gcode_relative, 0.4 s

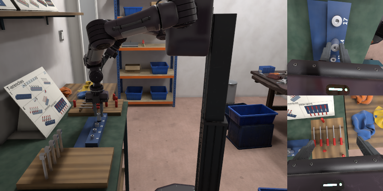R 544 -235 274, 56 10 -82, 18 -98 0, 110. L 481 48 73, 0 0 -100, -98 -17 0, 21. Base. Camera 71 1086 568, 15 -93 -34, -99 -16 -1

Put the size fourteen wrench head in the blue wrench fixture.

T2 G91 G1 X0.2 Y2.0 Z-0.3 A0.0 B0.0 C0.0 S0.0
